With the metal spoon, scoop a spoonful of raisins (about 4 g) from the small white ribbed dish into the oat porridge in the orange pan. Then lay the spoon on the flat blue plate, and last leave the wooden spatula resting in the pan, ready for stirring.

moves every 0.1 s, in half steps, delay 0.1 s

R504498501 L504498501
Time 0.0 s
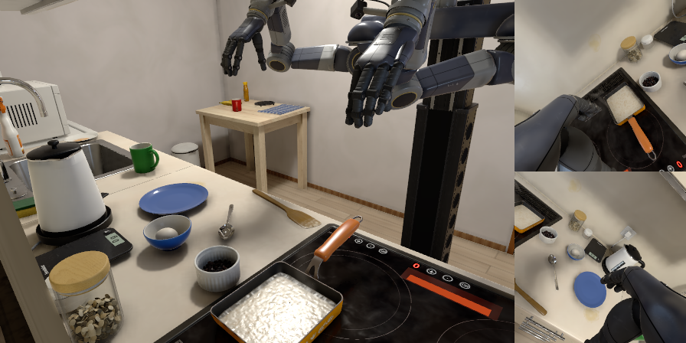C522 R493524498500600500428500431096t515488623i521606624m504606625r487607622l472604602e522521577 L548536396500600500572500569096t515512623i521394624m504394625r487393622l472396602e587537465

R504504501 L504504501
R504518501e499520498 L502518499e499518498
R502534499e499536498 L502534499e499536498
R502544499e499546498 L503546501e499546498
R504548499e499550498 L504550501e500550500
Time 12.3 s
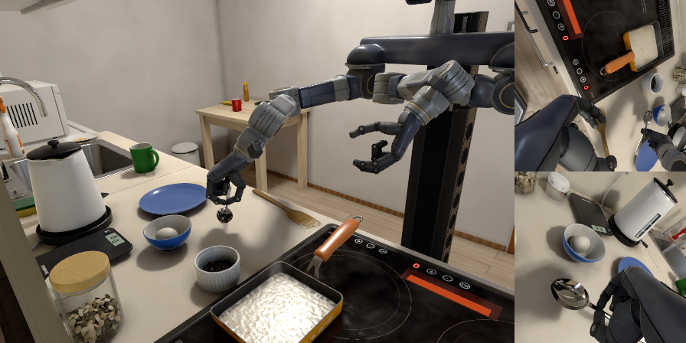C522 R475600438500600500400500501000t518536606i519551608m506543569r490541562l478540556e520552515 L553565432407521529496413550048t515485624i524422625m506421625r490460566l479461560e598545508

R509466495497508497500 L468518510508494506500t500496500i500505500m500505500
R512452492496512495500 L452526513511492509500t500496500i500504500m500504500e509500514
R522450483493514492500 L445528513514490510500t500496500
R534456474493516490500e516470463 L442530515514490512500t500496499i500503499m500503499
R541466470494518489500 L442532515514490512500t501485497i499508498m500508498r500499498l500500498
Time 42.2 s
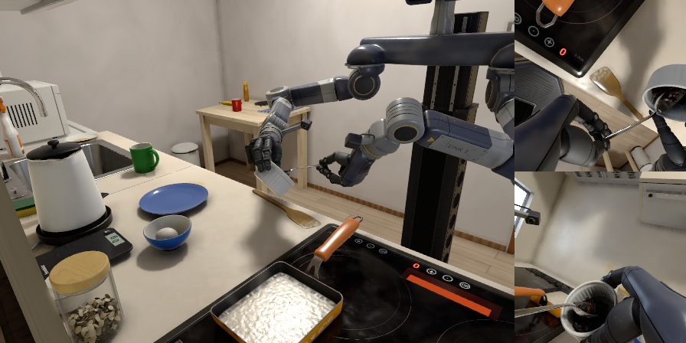C522 R504579434503565424465429439079t514499626i523594626m506592625r490543556l478542551e519560566 L537579444444515582498401516000t516461623i524450625m507450625r490457555l478458551e638572402

hold
hold
hold
hold
hold
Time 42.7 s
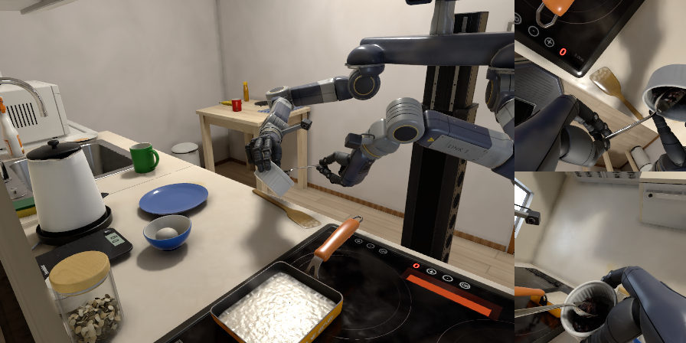C522 R504579434503565424465429439079t514499626i523594626m506592625r490543556l478542551e519560566 L537579444444515582498401516000t516461623i524450625m507450625r490457555l478458551e638572402

hold
hold
hold
hold
hold
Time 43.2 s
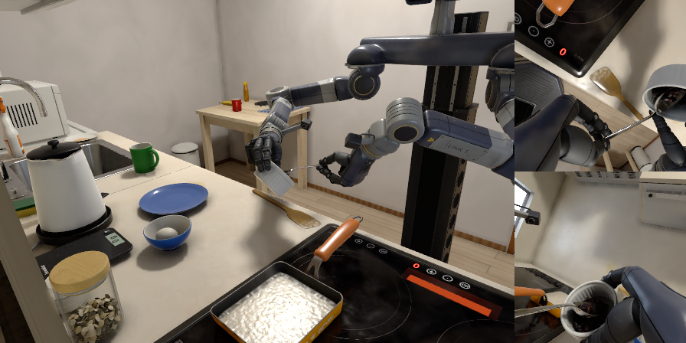C522 R504579434503565424465429439079t514499626i523594626m506592625r490543556l478542551e519560566 L537579444444515582498401516000t516461623i524450625m507450625r490457555l478458551e638572402

hold
hold
Rt503545496i498476500 L500508500497500509500
L500520500493500519500
L497522499490500522500
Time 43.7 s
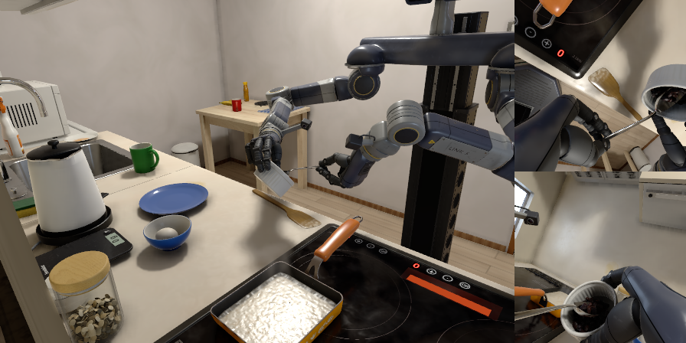C522 R504579434503565424465429439079t514499626i523594626m506592625r490543556l478542551e519560566 L536581444444514582502402518000t516461623i524450625m507450625r490457555l478458551e639573402

L495520497490500520500
L494520496492500520500
L494518496491500518500
L497510499495500512500
hold
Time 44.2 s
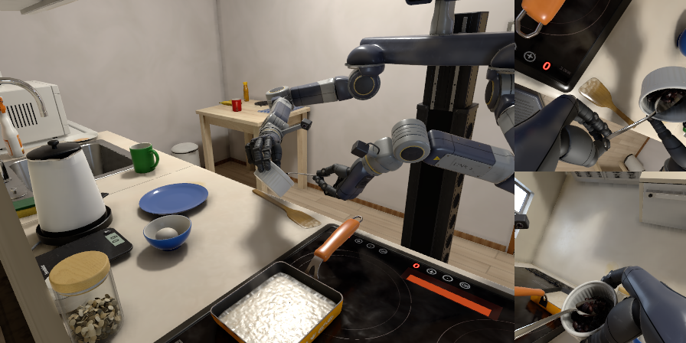C522 R504579434503565424465429439079t514499626i523594626m506592625r490543556l478542551e519560566 L534587442442510581519405526000t516461623i524450625m507450625r490457555l478458551e644581404

hold
hold
hold
hold
hold
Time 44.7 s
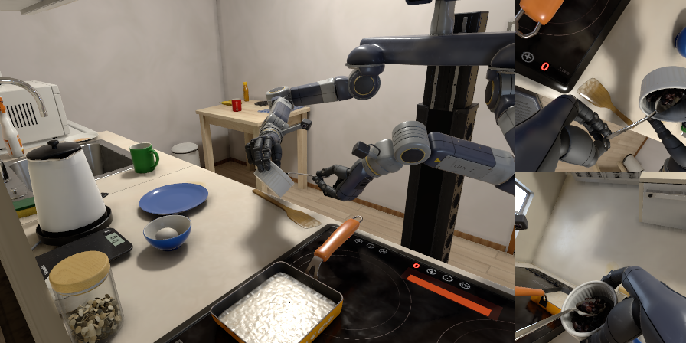C522 R504579434503565424465429439079t514499626i523594626m506592625r490543556l478542551e519560566 L534587442442509581520405526000t516461623i524450625m507450625r490457555l478458551e644582405

hold
hold
hold
hold
hold
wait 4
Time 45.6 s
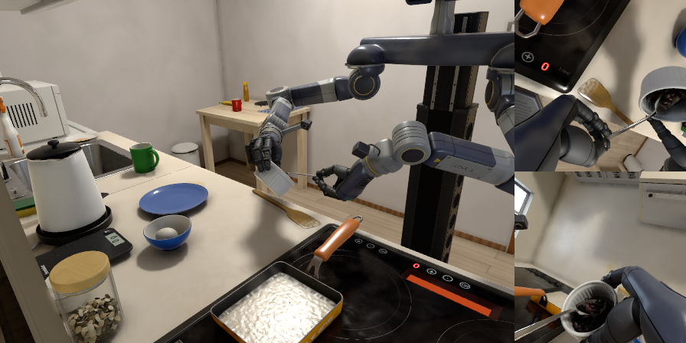C522 R504579434503565424465429439079t514499626i523594626m506592625r490543556l478542551e519560566 L534587442442509581520405526000t516461623i524450625m507450625r490457555l478458551e644582405

Re496484493 L512494505
R504498499501498497500e493476490 L522490510
R504496499504498492500e490460489 L525488511499498498500
R502496499505500490500e490458489 L524486509
R500498500505500488500e490448489 L521484508
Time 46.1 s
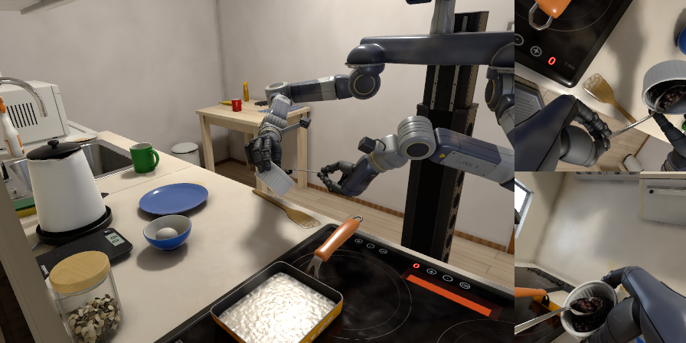C522 R504579433507566425463432437079t515499626i523594626m506592625r490543556l478542551e518556565 L538585444441510580519405526000t516461623i524450625m507450625r490457555l478458551e646582404

R500496500506502486500e491440486 L517482507502502499500e506488492
R498496501507504481500e493446485 L514478506501502497500e501482491
R500498500505506475500 L514472506503500495500
R501500502505510469500 L510468505504500492500
R501498502507512464500 L503466503504500492500
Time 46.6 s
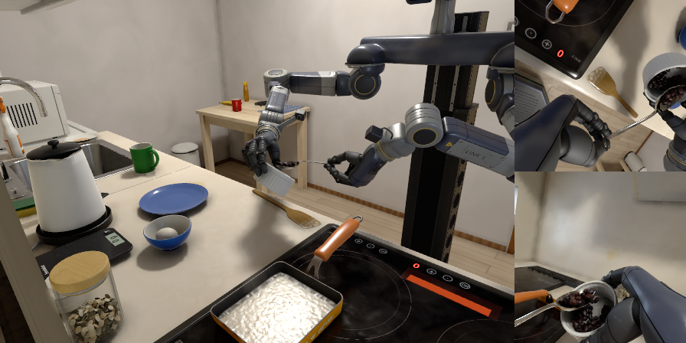C522 R504579433517568428449444435079t514499626i523594626m506592625r490543556l478542551e516544563 L542579446442511581516404524000t516461623i524450625m507450625r490457555l478458551e648579402

R501500502509514462500e502544499 L500464500502500493500
R498500501507516462500 L499466498503500495500
R488498502507514470500 L500478494
R477494501508510479500 L504490486
R470492499508508479500 L512494471500498500500
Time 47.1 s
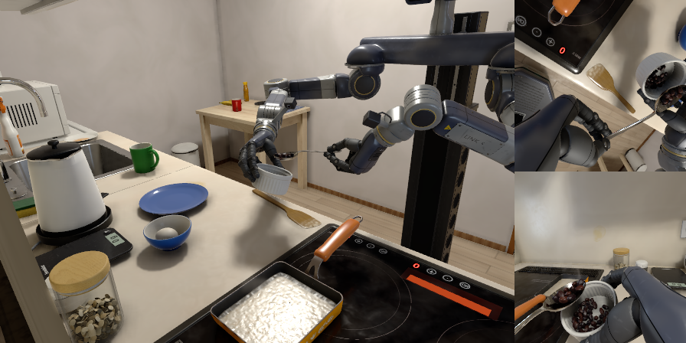C522 R502579433529565430426469440079t514499626i523594626m506592625r490543556l478542551e517552563 L542572445442512581511403522000t516461623i524450625m507450625r490457555l478458551e644573400

R464492499509506476500e495496478 L516492457500496500500
R463492497509506476500e495500477 L518490446500496500500
R463494497509508476500e495500477 L518490439501496497500
R462496491509510476500e493500465 L515494434501494497500
R460498479508514479500e492492456 L508498432500492500500
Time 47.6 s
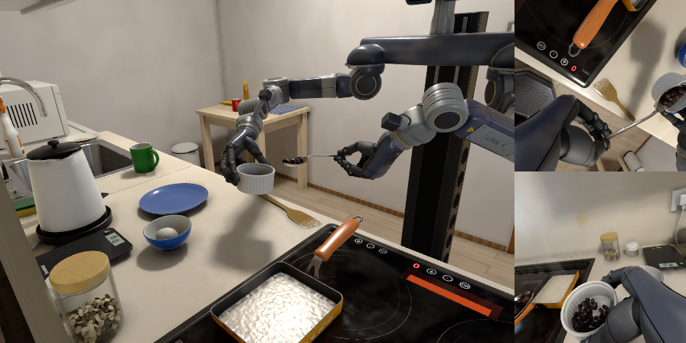C522 R492578433539563433417492444079t514499626i523594626m506592625r490543556l478542551e515550558 L545570431440512579508403522000t516461623i524450625m507450625r490457555l478458551e648572399

R469510457505520488500e491482440 L500504429500492500500
R477522436501524497500e491468427 L493510427502494499500
R482526426498526501500e496462415 L489514426501494497500
R484528423498526501500e503464406 L487516426499492498500
R484524423499526503500 L487512426500492500500
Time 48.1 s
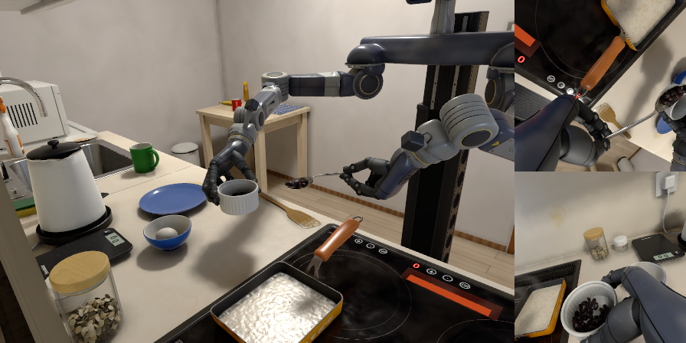C522 R483583417531562428408501462079t514499626i523594626m506592625r490543556l478542551e514544542 L543572410435512575505402521000t516461623i524450625m507450625r490457555l478458551e649570398

R484524425499526503500 L487516428500492500500
R484524425499524503500 L489518432499494498500
R486532431501522502500 L490522436499494498500
R486540444501518502500e533534414 L492526442e475480502
R486544456499512503500e534538424 L495532447500496500500
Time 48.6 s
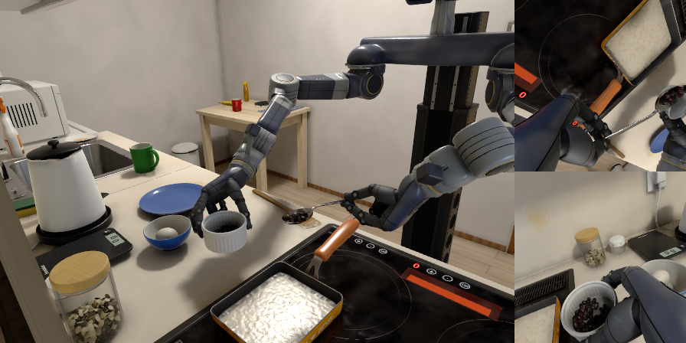C522 R478592396514562423402501483079t514499626i523594626m506592625r490543556l478542551e519544516 L539578390431513571503402521000t516461623i524450625m507450625r490457555l478458551e643566398

R488548470 L498534454
R492550482500502500500 L500536460
R493540492500502500500 L498532469
R498528501 L499524477
R503516503 L501514485
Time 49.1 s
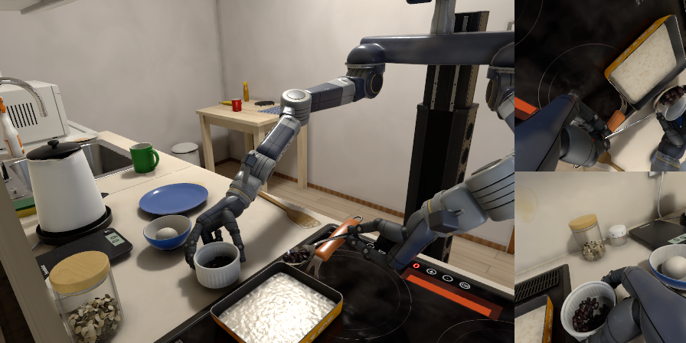C522 R474605389511562422401500487079t514499626i523594626m506592625r490543556l478542551e527554502 L538588378430513570503402520000t516461623i524450625m507450625r490457555l478458551e636562399

R504508505 L502506493
R506500504 L502502499
hold
hold
hold
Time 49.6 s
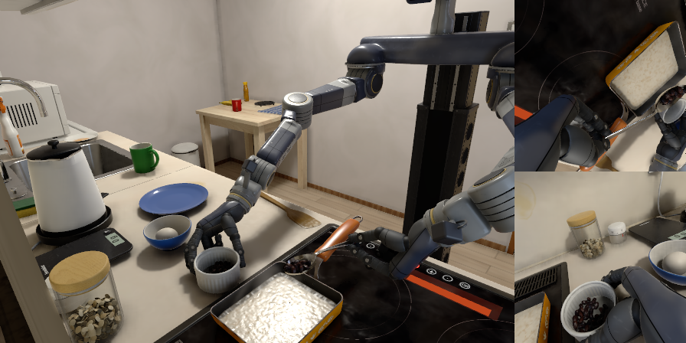C522 R474607389510562422401500487079t514499626i523594626m506592625r490543556l478542551e528557501 L538590376430513570503402521000t516461623i524450625m507450625r490457555l478458551e634561400

Rt502544497m501477498 L503498503
hold
L502496506
L502496506
hold
